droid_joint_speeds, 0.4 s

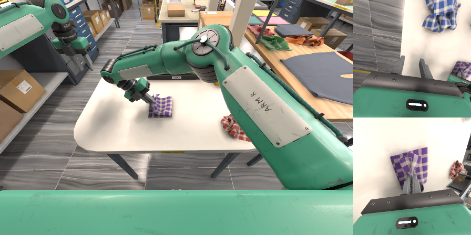R joints 103 -22 -121 57 110 -103 67, 568 116 40, 0 -60 -80, 6 -80 60, 4. L joints 102 52 -93 77 95 -98 26, 672 414 161, 0 0 -100, 0 -100 0, 41. Torso joints 525. Base. Head 0 52. Camera 131 3 489, 61 0 -79, 0 -100 0

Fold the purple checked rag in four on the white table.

[0.00, 0.00, 0.00, -0.01, 0.01, -0.01, 0.01, 0.87, 0.00, 0.00, 0.00, 0.00, 0.00, 0.00, 0.00, 0.63, 0.000, 0.000, 0.000, 0.000, 0.00, 0.00]
